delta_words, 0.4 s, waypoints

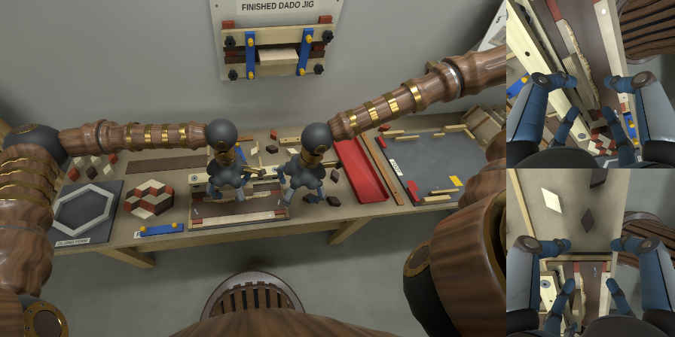R 164 691 365, 0 100 0, -62 0 -78, 102, tips 0 -61 179, 60 0 179, 0 60 179, -61 0 179. L -79 677 364, 0 100 0, 52 0 -85, 74, tips 0 47 179, 46 0 179, 0 -47 179, -46 0 179. Base. Camera 783, 0 83 55, 100 0 0

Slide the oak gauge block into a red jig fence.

R left 1 up 1 away 1 tipaway 0t500500500i500500500m500500500r500500500 L right 19 near 7 ccw 20 open 1i500500500m500500500r500500500 B500500500
